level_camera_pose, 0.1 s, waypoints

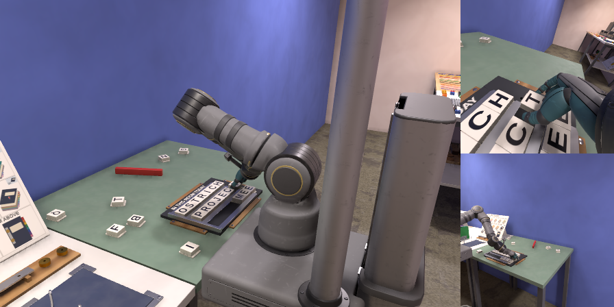R 35 561 1174, -49 84 24, 45 2 89, 28, tips 13 12 105, 12 68 106, 5 36 60. Base. Camera 587, 1 35 93, 100 -3 0
R509640544451584524545502589028t500500500i500500500m500500500 B500500500

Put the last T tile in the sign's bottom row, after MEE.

R508639542441581504544528586029 B500501500
